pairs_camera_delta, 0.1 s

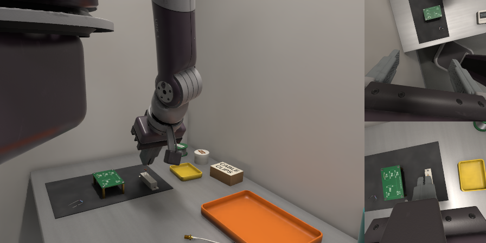R -80 80 652, -33 64 70, 86 -11 50, 2. L -357 -126 552, 36 88 33, 13 30 -94, 94. Camera 314, 3 -97 -25

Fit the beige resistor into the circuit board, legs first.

R: position x=-20 y=-6 z=-1 rotation rx=+0.0 ry=-0.1 rz=+0.0 grip=-2 | L: position x=+0 y=+0 z=+0 rotation rx=+0.1 ry=+0.0 rz=+0.0
